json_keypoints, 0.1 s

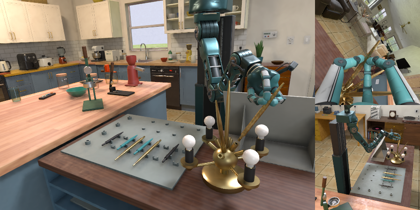R 588 324 302, 96 17 -23, 26 -86 44, 3, tips 0 -17 152, 4 2 148, -6 3 152. Base. Camera 1201 335 481, -82 -48 -31, -49 87 -6
{"arm": {"points": [472.7, 303.8, 329.6, 584.7, 334.0, 296.6, 590.6, 314.5, 306.7], "thumb": [0.0, -17.5, 151.8], "index": [4.3, 2.5, 148.1], "middle": [-5.7, 3.3, 151.6]}, "base": [0.0, 0.0, 0.000]}

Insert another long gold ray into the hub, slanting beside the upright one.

{"arm": {"points": [471.1, 299.6, 321.7, 578.9, 345.5, 283.1, 593.7, 296.9, 308.4], "thumb": [0.0, 14.7, 129.8], "index": [-25.9, -15.1, 117.9], "middle": [30.2, -17.6, 113.8]}}
